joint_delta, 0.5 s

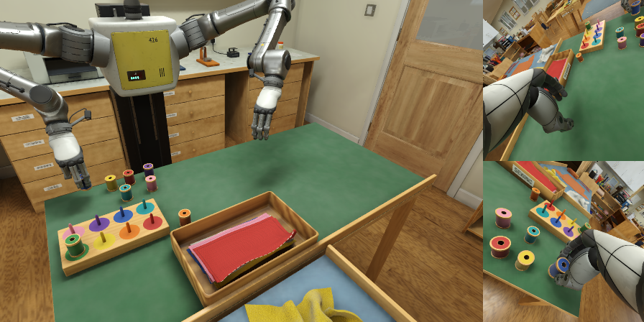R joints 87 91 -108 133 -139 48 -95, 466 -332 833, 0 0 -100, 100 0 0, 25, tips 15 28 134, 27 71 136, 6 68 135, -11 47 60. L joints 110 71 -122 118 92 -19 15, 628 216 937, 0 0 -100, -64 77 0, 50, tips 13 -18 134, 25 -84 135, 7 -83 135, -11 -84 131. Torso joints 644. Base. Camera 1289 -303 1360, -69 47 -55, 54 84 4

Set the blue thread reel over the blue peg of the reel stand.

R586497500459632502412485t501516496i498490497m500497499r500499500 L499499500500498501501499t500500500i500500500m500499500r500499500 B500500500
